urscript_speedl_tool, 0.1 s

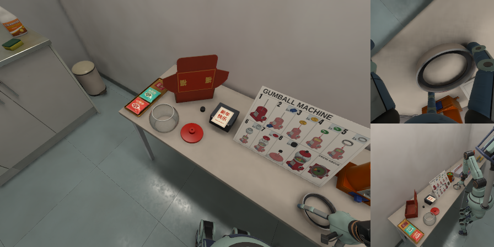R 533 727 30, 4 97 22, 16 -22 96, 142, tips 0 -108 127, 72 38 145, -70 38 145. Base. Camera 736, 0 83 56, 100 0 0

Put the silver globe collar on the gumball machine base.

speedl(in_tool([0.000, 0.003, -0.011, 0.00, 0.00, 0.00]), a=5)
rq_move(0)
set_thumb([0.000, 0.000, 0.000])
set_index([0.000, 0.000, 0.000])
set_middle([0.000, 0.000, 0.000])
set_base([0.000, 0.000, 0.00])
